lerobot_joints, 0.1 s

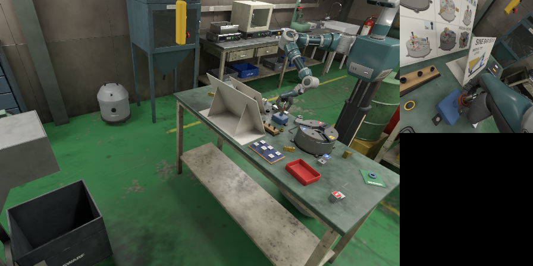R joints 92 33 -123 116 -121 93 -27, 457 -146 920, -1 1 -100, 46 -89 -1, 26, tips 16 25 124, 24 66 126, 6 67 125, -10 40 61, -21 39 55. Torso joints 779. Base. Camera 1560 752 1618, -41 -71 -58, -89 46 6
{"j1.pos": 92.1, "j2.pos": 32.6, "j3.pos": -123.2, "j4.pos": 115.5, "j5.pos": -121.3, "j6.pos": 92.6, "j7.pos": -27.4, "grip.pos": 27, "thumb_x.pos": 15.6, "thumb_y.pos": 25.4, "thumb_z.pos": 124.2, "index_x.pos": 24.3, "index_y.pos": 65.7, "index_z.pos": 125.5, "middle_x.pos": 5.9, "middle_y.pos": 66.7, "middle_z.pos": 125.0, "ring_x.pos": -9.9, "ring_y.pos": 39.9, "ring_z.pos": 61.1, "little_x.pos": -20.6, "little_y.pos": 39.0, "little_z.pos": 55.1, "t1.pos": 778.8, "forward.pos": 0.0, "left.pos": 0.0, "turn_left.pos": 0.0}

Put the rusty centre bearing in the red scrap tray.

{"j1.pos": 92.5, "j2.pos": 32.9, "j3.pos": -123.0, "j4.pos": 115.9, "j5.pos": -121.0, "j6.pos": 92.9, "j7.pos": -27.6, "grip.pos": 11, "thumb_x.pos": 19.2, "thumb_y.pos": 59.8, "thumb_z.pos": 110.3, "index_x.pos": 21.3, "index_y.pos": 47.2, "index_z.pos": 119.0, "middle_x.pos": 5.6, "middle_y.pos": 50.3, "middle_z.pos": 118.2, "ring_x.pos": -10.0, "ring_y.pos": 40.0, "ring_z.pos": 59.5, "little_x.pos": -20.3, "little_y.pos": 39.0, "little_z.pos": 53.9, "t1.pos": 778.9, "forward.pos": -0.1, "left.pos": 0.0, "turn_left.pos": 0.0}
